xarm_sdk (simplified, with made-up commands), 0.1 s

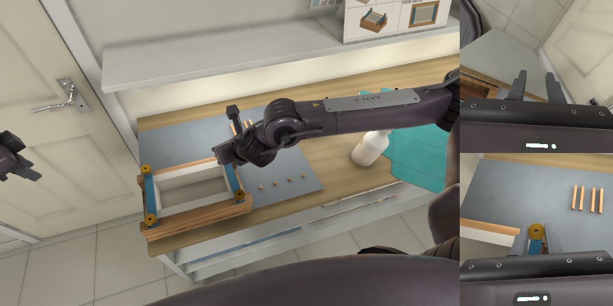R 512 -113 138, 64 18 -75, 27 -96 0, 25. L 527 360 200, 17 0 -99, 85 51 14, 32. Base. Head -16 54. Camera 127 -19 656, 56 -16 -81, -28 -96 0
right.set_servo_cartesian([512.3, -113.4, 137.6, 179.7, -41.8, 16.0])
right.set_gripper_position(196)
left.set_servo_cartesian([527.4, 360.3, 199.9, 171.8, 5.0, 120.1])
left.set_gripper_position(244)
base.move(0.0, 0.0, 0.0)
head.move(-16.0, 53.8)

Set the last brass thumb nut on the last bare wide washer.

right.set_servo_cartesian([511.9, -114.4, 132.9, 179.7, -41.8, 16.0])
right.set_gripper_position(169)
